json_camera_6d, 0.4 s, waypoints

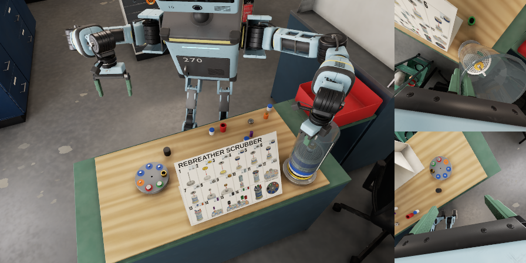R -334 -158 1056, 4 80 59, -100 1 4, 110. L 406 35 943, 5 63 78, 80 -49 35, 5. Base. Camera 1084, -5 -62 -78
{"right": {"position": [-0.334, -0.158, 1.056], "rotation": [-0.026, 0.595, -0.803, -0.999, 0.014, 0.043], "gripper": 0.110}, "left": {"position": [0.406, 0.035, 0.943], "rotation": [-0.600, -0.604, 0.524, 0.798, -0.494, 0.345], "gripper": 0.005}, "base": [0.000, 0.000, 0.000]}

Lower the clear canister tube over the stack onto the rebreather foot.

{"right": {"position": [-0.335, -0.158, 1.056], "rotation": [-0.020, 0.595, -0.804, -0.999, 0.022, 0.042], "gripper": 0.110}, "left": {"position": [0.409, 0.065, 0.981], "rotation": [-0.615, -0.593, 0.519, 0.787, -0.509, 0.350], "gripper": 0.000}, "base": [0.000, 0.000, 0.000]}
